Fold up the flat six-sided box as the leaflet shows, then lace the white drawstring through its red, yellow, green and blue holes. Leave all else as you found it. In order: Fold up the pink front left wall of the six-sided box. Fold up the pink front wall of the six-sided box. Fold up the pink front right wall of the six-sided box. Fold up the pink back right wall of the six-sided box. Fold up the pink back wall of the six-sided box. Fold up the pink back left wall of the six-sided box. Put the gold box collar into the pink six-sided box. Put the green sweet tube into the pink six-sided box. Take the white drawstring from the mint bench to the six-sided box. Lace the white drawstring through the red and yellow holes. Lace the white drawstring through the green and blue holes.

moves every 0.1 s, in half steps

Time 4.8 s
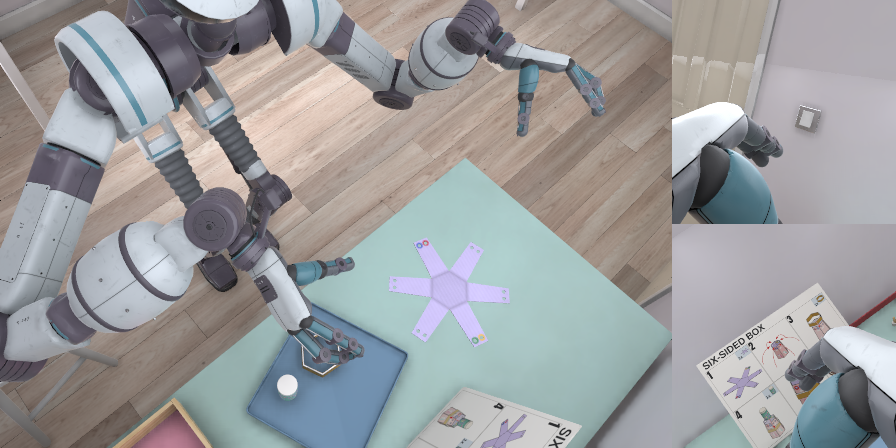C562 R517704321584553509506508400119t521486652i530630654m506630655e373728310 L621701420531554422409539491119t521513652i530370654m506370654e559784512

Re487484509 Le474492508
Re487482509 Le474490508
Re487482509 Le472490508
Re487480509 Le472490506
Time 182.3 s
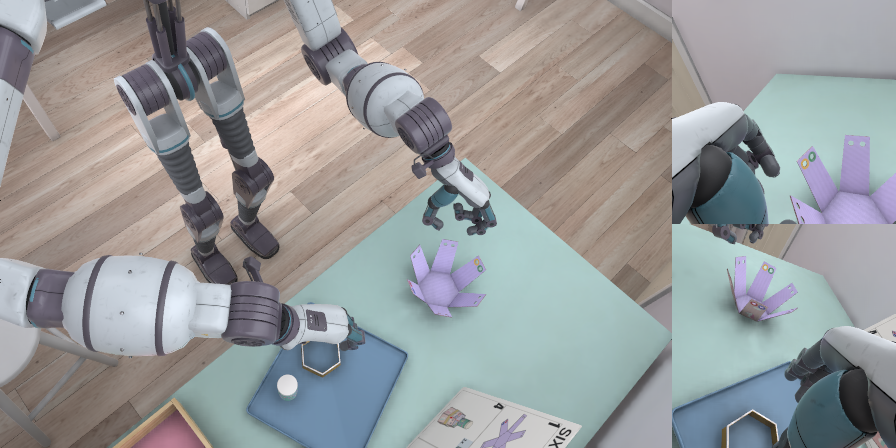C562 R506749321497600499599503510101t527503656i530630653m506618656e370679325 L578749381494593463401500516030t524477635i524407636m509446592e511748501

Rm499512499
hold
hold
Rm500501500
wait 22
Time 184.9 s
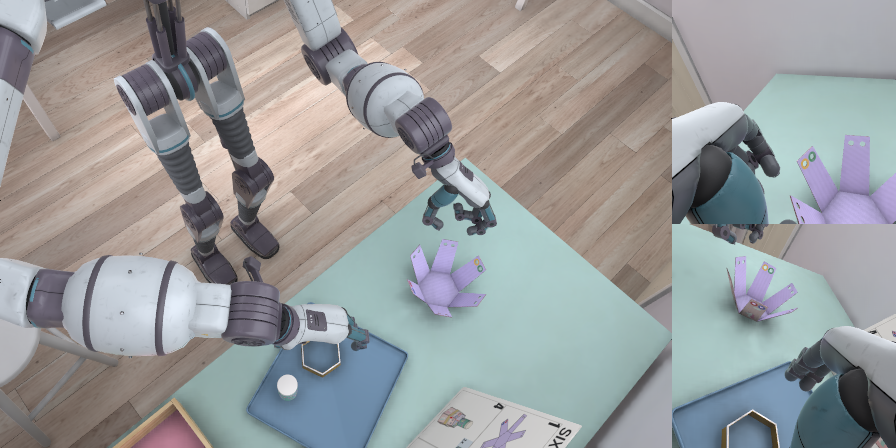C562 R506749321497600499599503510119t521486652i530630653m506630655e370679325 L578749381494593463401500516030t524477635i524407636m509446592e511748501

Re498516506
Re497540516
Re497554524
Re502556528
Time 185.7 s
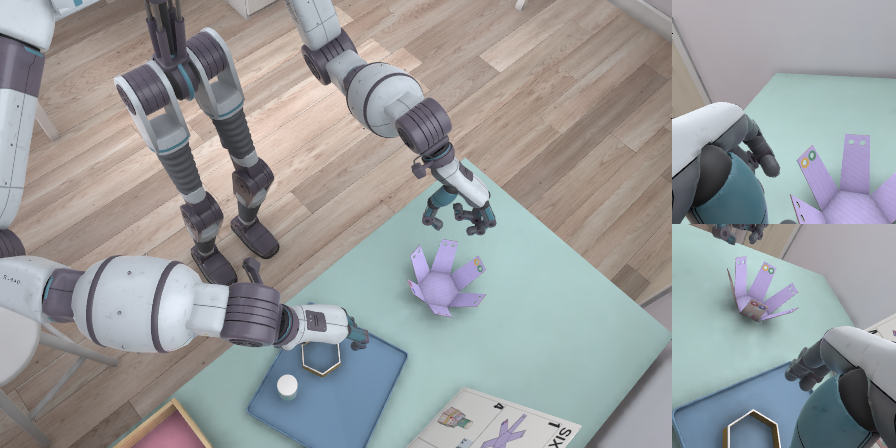C562 R506749321497600499600503510119t521486652i530630653m506630655e370698334 L578749381494593463401500516030t524477635i524407636m509446592e511748501

Re514558537
Re518560539
Re520560541
Re525558545
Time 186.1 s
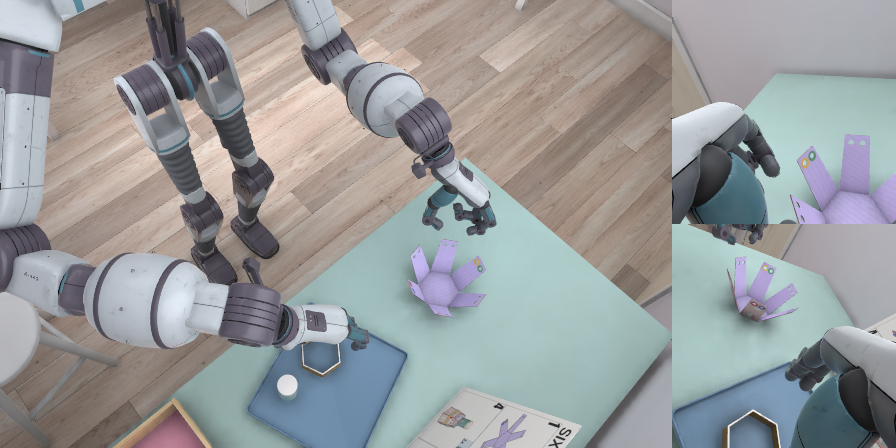C562 R506749321497600499600503510119t521486652i530630653m506630655e374711343 L578750381494593463401500516030t524477635i524407636m509446592e511748501

Re529558546
Re533556548
Re526542536
hold
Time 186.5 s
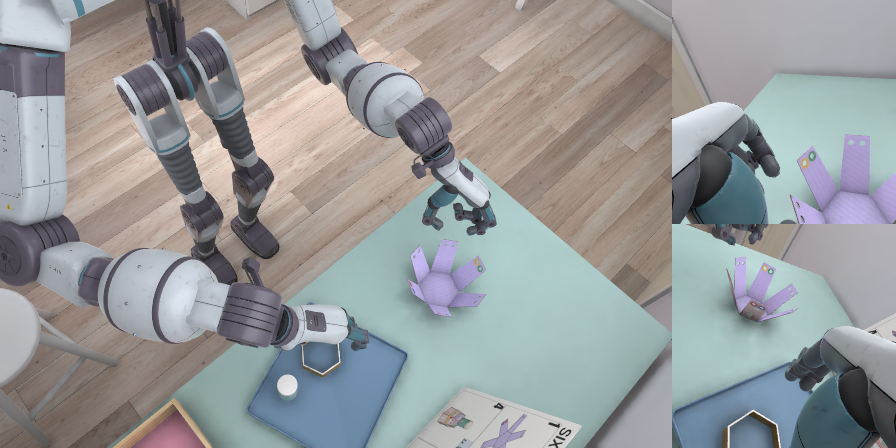C562 R506749321498600499600502509119t521486652i530630653m506630655e379722352 L578749381494593463401500516030t524477635i524407636m509446592e511748501

hold
hold
hold
hold
hold
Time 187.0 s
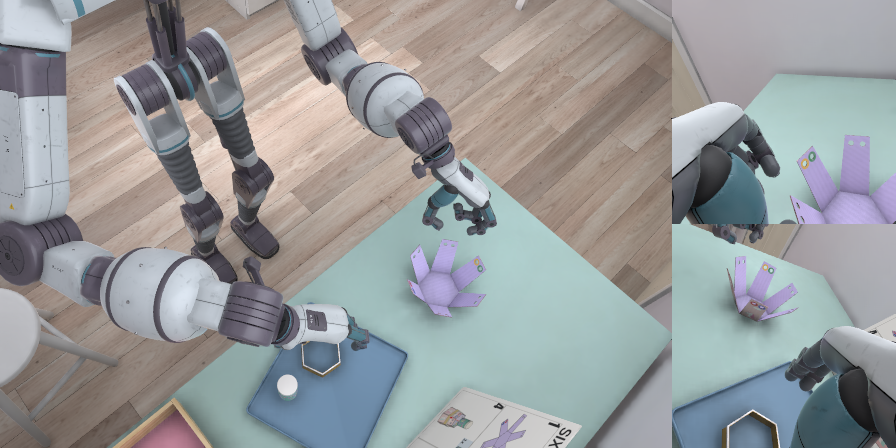C562 R506749321497600499600503509119t521486652i530630653m506630655e380722352 L578749381494593463401500516030t524477635i524407636m509446592e511748501

hold
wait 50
R502522500502500498500t500504501i500497501m500496500
R504542500t500507502i500494501m500499500
R504554500502500498500i500493501m500496500
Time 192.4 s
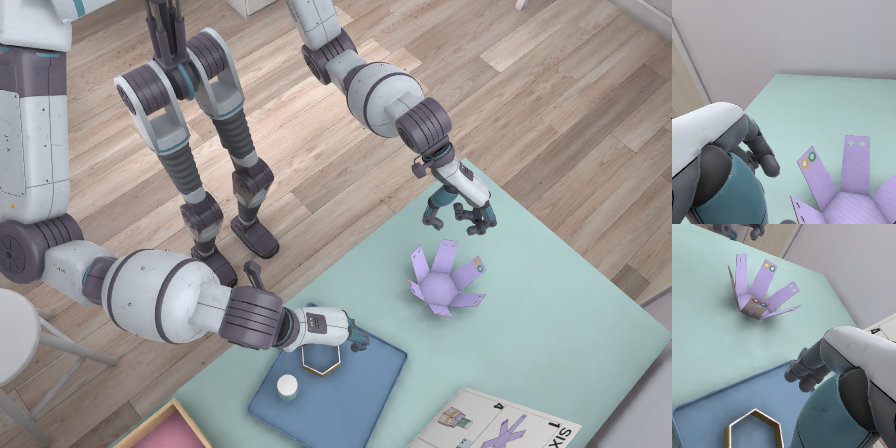C562 R507753321498600500600502510118t521489652i530627654m506628655e380723354 L578749381494593463401500516030t524477635i524407636m509446592e511748501

R506550498t500506501i500494500m500495500
R504550500500498496500t500504500
R502550500m500495500
R500548500t500502500i500498500m500499500
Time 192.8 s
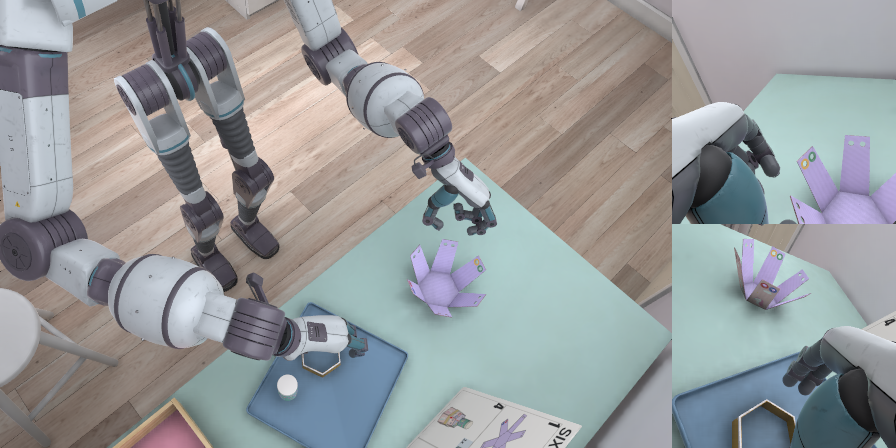C562 R508764321500600500599500510106t521496653i530620654m506623655e379726357 L578749381494593463401500516030t524477635i524407636m509446592e511748501

R500542500t500500499i500500501m500498500
R500526500t500499500
Rt500499500
Ri500500499
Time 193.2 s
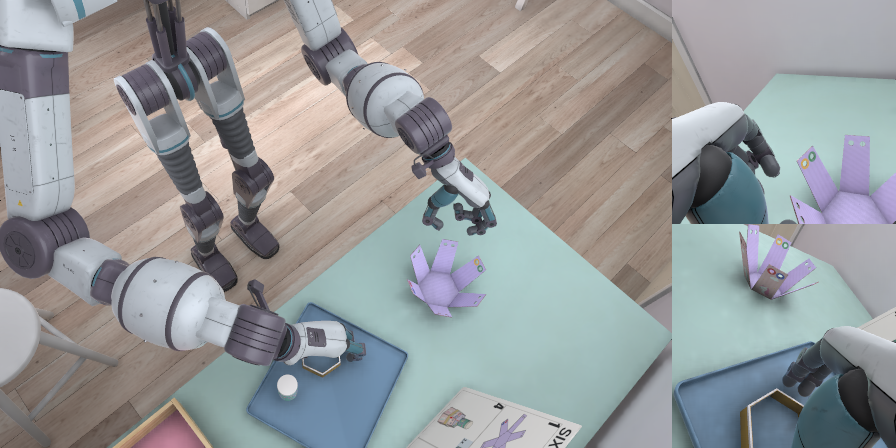C562 R508770321500600500599500510105t521495653i530621655m506621655e379727359 L578749381494593463401500516030t524477635i524407636m509446592e511748501

hold
R500502500
R500504500
R502508500
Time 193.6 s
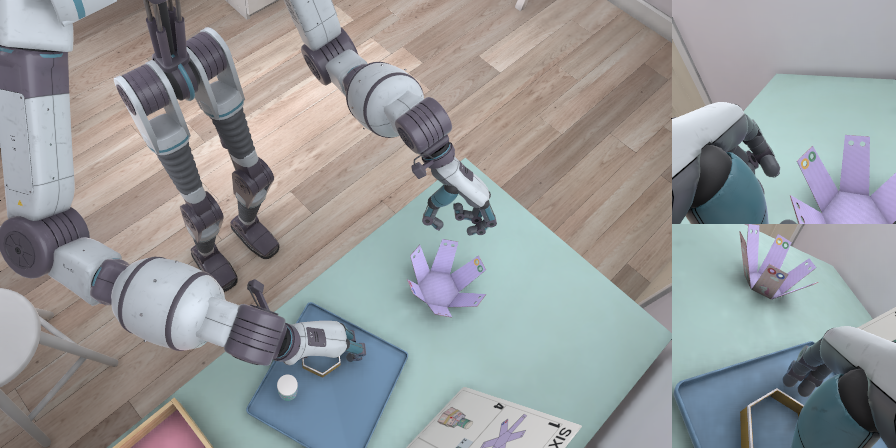C562 R508770321500600500599500510105t521495653i530621654m506621655e379728359 L578749381494593463401500516030t524477635i524407636m509446592e511748501

R502512502
R500512502
R498510500
R500510498
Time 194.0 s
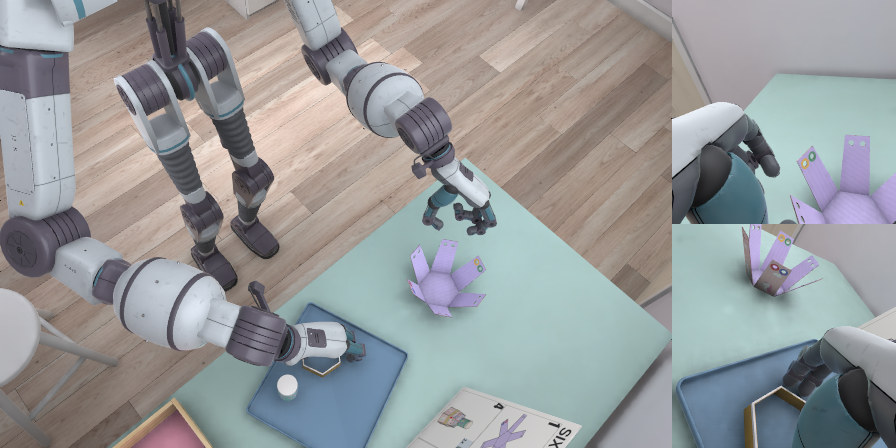C562 R508772321500600500599500510105t521495653i530621654m506621655e380728359 L578749381494593463401500516030t524477635i524407636m509446592e511748501

R500512500
R500500500
hold
hold
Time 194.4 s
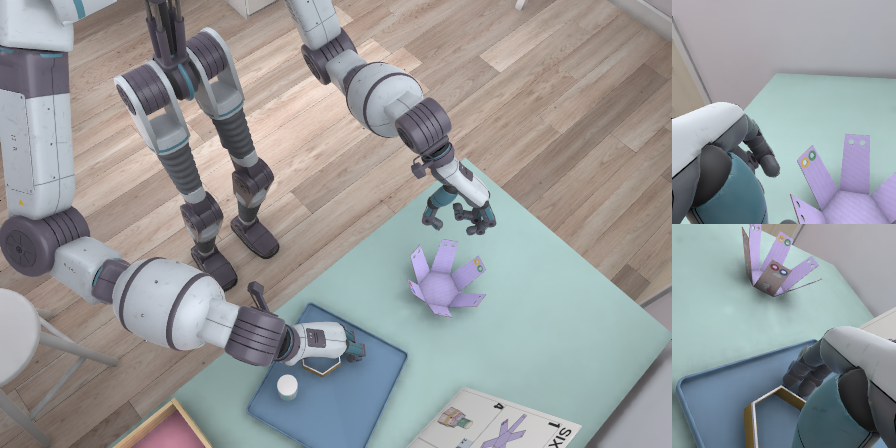C562 R508773321501600500599499510105t521495653i530621654m506621654e379728359 L578750381494593463401500516030t524477635i524407636m509446592e511748501

hold
hold
hold
R500498500500502502500
R500496500t500502500i500496500m500498500
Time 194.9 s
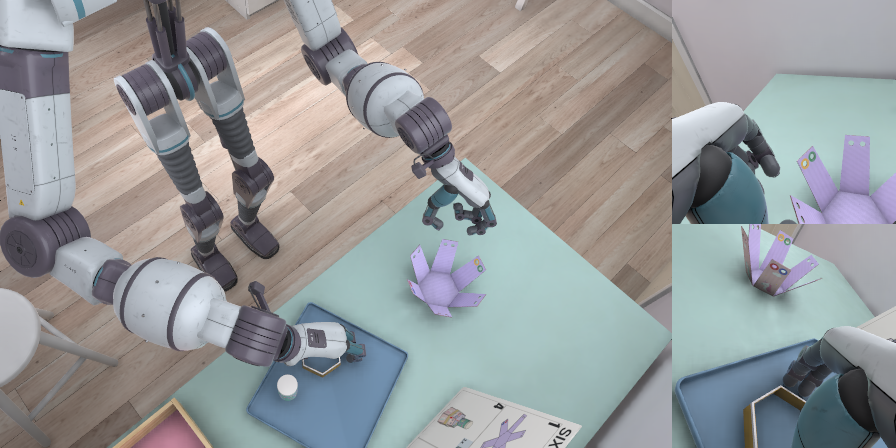C562 R508772321500600500600500510105t521495653i530621654m506621654e380728359 L578749381494593463401500516030t524477635i524407636m509446592e511748501

R500496500t500505500i500493501m500495500
Rt500508500i500490501m500492500
Rt500510500i500489500m500490500
Rt500511500i500489500m500489500
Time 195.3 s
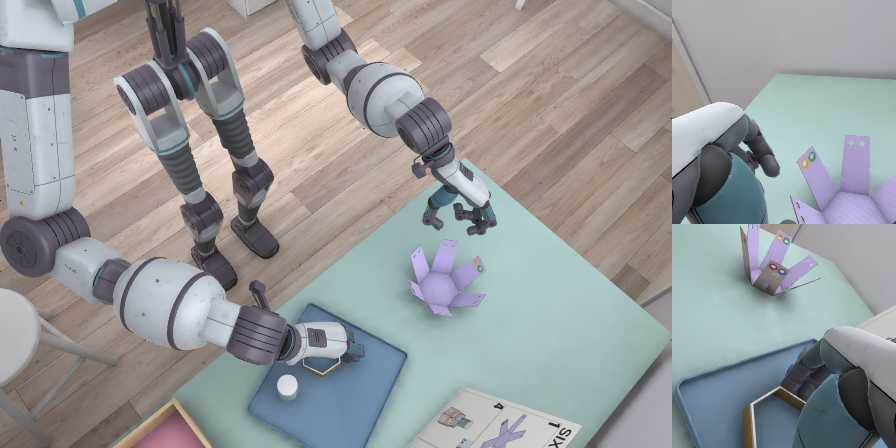C562 R508772321499600500600501510088t522503653i530610655m506613654e380728359 L578749381494593463401500516030t524477635i524407636m509446592e511748501

Rt500511500i500490500m500489500
Rt500511500i500495500m500489500
Rt500498500i500501500m500495500
Rt500502500i500498500m500500499
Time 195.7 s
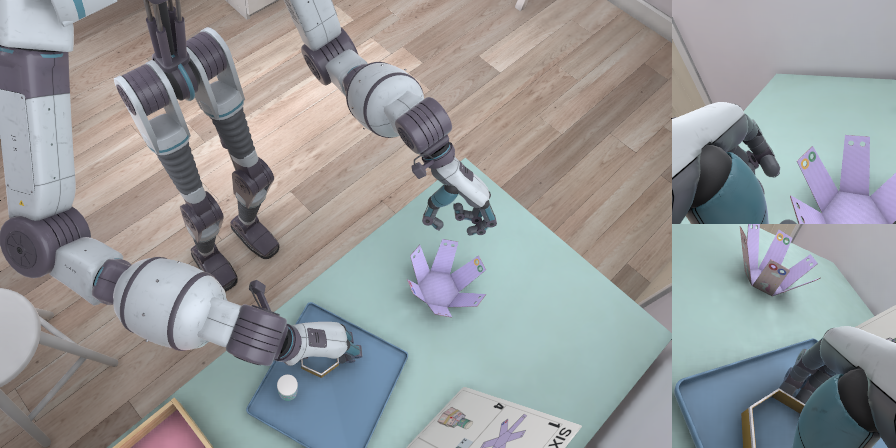C562 R508772321499600500600501510073t522510653i530604655m506603655e380728359 L578749381494593463401500516030t524477635i524407636m509446592e511748501

Rt500509500i500494500m500499500
Rt500518499i500490499m500497499
Ri500490499m500495499
Rt501517499i500488499m500493499
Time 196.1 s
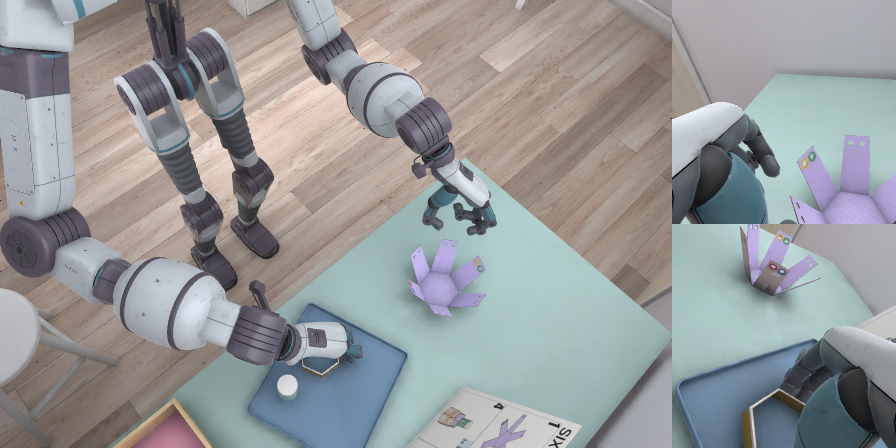C562 R508772321499600500600501510071t521512653i530602655m506603654e380728359 L578749381494593463401500516030t524477635i524407636m509446592e511748501

Rt501517499m500493499
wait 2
Lt505498501i500495502m500500502
Lt532482503i500477508m499501519
Lt556457494i504445502m497464555
Lt558434477i507434490m497400553
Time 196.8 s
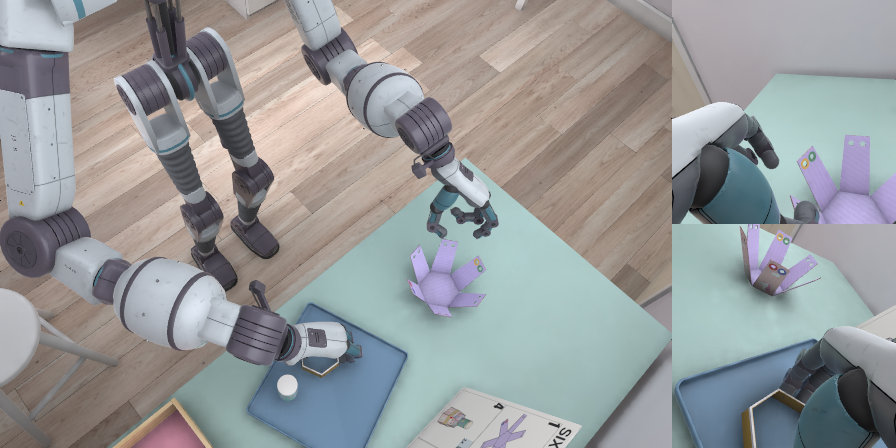C562 R508772321499600500600501510070t521512653i530602655m506603654e380728359 L578749381494593463401500516029t556461639i524380644m507444618e511748501

Lt530424460i512444477m499375516
Lt495433459i510474484m501407482
Lt483460474i507489490
Lt484483490i503495494m500487489
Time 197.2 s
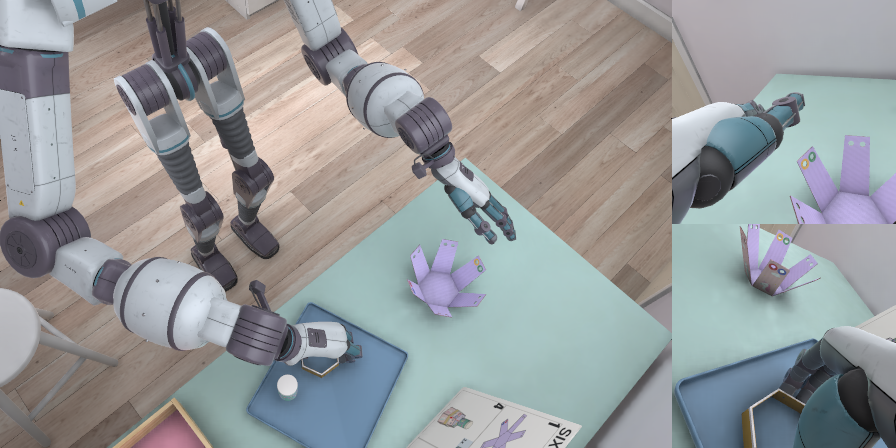C562 R508772321499600500600501510070t521512653i530602655m506603654e380728359 L578749381494593463401500516034t582377592i537327624m506319634e511748501

L500500500t491496501m500492492
R500484500 L498502506498506500500t498499500m500494494
R500454500 L495506518496514500500t499499500
R502422500 L492510531492524502500t500500501
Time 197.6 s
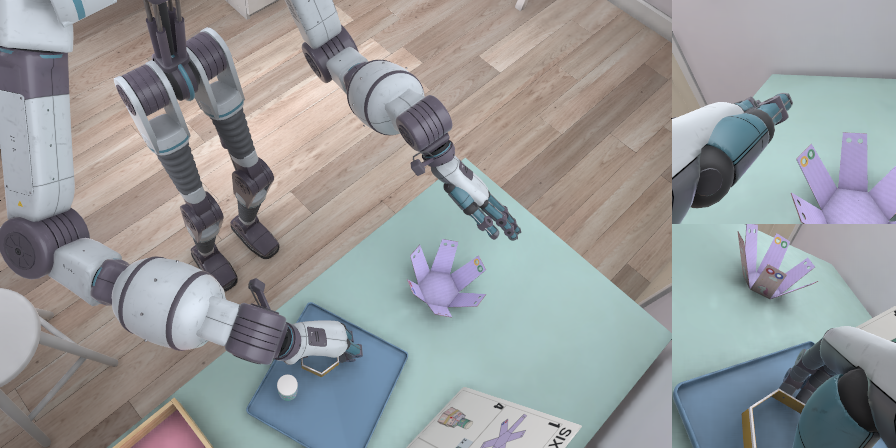C562 R508770321499600500600501509070t521512653i530602655m506603654e379727358 L577750381493592463402500520036t574373592i538323619m506311626e511748505

R504406502 L488512539490530505500t499499500
R516406507502500500500 L489512543488532505500t497499500
R539416514504496500500 L489514543488534505500t498499499
R565438522506492500500 L488516541488534505500t495498500
